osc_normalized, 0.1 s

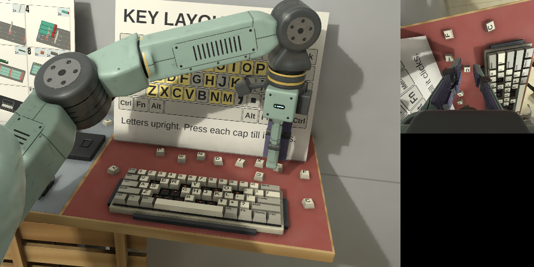R 537 -499 62, 0 0 -100, -93 38 0, 24. Camera -89 -306 474, 86 -7 -50, -6 -100 4

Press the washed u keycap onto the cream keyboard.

[0.009, 0.016, -0.009, 0.000, 0.000, 0.000, 0.60]
